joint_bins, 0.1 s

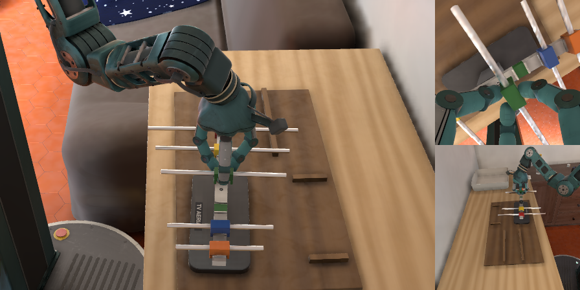R joints 31 22 101 33 -103 121, 477 -187 175, 1 -11 -99, -77 -64 7, 18, tips 0 -15 151, 20 11 153, -12 7 151. Torso joints 813. Camera 596 -924 916, -13 72 -68, 98 20 2

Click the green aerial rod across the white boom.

130 127 121 129 133 123 6 128 128 128 128 128 128 128 128 128 128
